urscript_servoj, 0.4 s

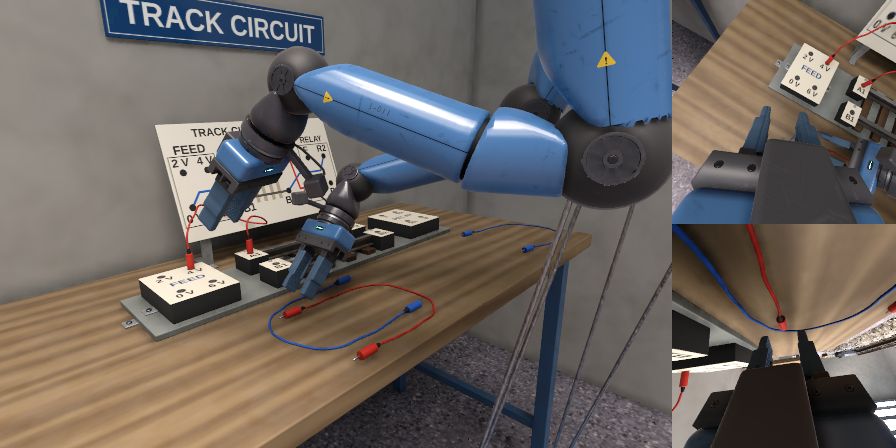R joints -36 21 55 41 -56 107, 448 204 49, -2 67 -74, -100 -3 0, 38. L joints 20 -18 129 0 -71 0, 434 344 210, 61 22 -76, 34 -94 0, 38. Torso joints 794. Base. Camera -102 608 342, 72 -65 -26, -68 -74 -4
servoj([-0.6290, 0.3611, 0.9549, 0.7212, -0.9843, 1.8618]) # right
rq_move(151) # right
servoj([0.3508, -0.3138, 2.2519, 0.0057, -1.2372, -0.0030]) # left
rq_move(152) # left
set_torso([0.794])
set_base([0.000, 0.000, 0.0000])

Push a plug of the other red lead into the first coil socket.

servoj([-0.6512, 0.4460, 0.7183, 0.7957, -0.8582, 1.7494]) # right
servoj([0.3493, -0.3154, 2.2538, 0.0047, -1.2370, -0.0018]) # left
set_base([0.000, 0.000, -0.0001])
